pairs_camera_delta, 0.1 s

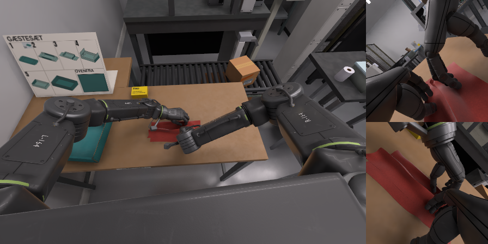R 3 86 704, 0 58 81, -5 -81 58, 57, tips 13 5 105, 18 74 105, 4 75 105, -11 74 102, -23 74 92. L -1 8 748, 35 44 83, -93 24 26, 11, tips 13 -28 104, 17 -52 105, 3 -52 105, -11 -52 102, -23 -53 92. Base. Head -7 60. Camera 1471, 0 -50 -87

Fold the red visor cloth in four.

R: position x=+5 y=+8 z=-3 rotation rx=-0.4 ry=+0.0 rz=+0.0 grip=-1 thumb thumb_x=+0 thumb_y=+0 thumb_z=+0 index index_x=+0 index_y=+0 index_z=+0 middle middle_x=+0 middle_y=-1 middle_z=+0 ring ring_x=+0 ring_y=+0 ring_z=+0 little little_x=+0 little_y=+2 little_z=+0 | L: position x=+0 y=+0 z=+1 grip=+1 thumb thumb_x=+0 thumb_y=+1 thumb_z=+0 index index_x=+0 index_y=+0 index_z=+0 middle middle_x=+0 middle_y=+0 middle_z=+0 ring ring_x=+0 ring_y=-1 ring_z=+0 | base forward=+0 left=+0 turn_left=+0.0
